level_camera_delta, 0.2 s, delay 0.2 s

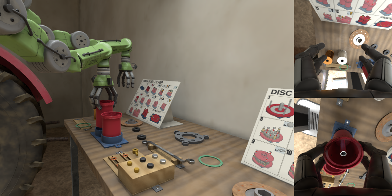R -204 158 837, 2 100 0, 60 -1 80, 65, tips 19 -41 146, 18 40 146, -18 41 146, -18 -40 146. L -139 80 1149, 0 100 0, 62 0 -78, 92, tips 18 54 147, 18 -54 147, -18 -53 147, -18 54 146. Base. Camera 1109, 0 14 99, 100 -2 0

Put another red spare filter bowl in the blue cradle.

R500505500500500500486t500529494i500454484m500454485r500544485 L500499499500500500499t500501500i500500500m500499500r500500500 B500500500
